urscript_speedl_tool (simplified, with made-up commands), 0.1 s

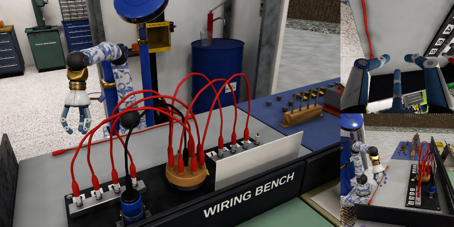R -363 467 825, -7 94 -32, 6 -32 -95, 38, tips 0 -27 146, 23 14 146, -23 14 146. Base. Camera 592, -2 45 89, 100 4 0

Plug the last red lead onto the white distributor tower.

speedl(in_tool([-0.103, -0.102, 0.019, 0.14, -0.44, -0.51]), a=5)
rq_move(187)
set_thumb([0.000, 0.000, 0.000])
set_index([0.000, 0.000, 0.000])
set_middle([0.000, 0.000, 0.000])
set_base([0.000, 0.000, 0.00])
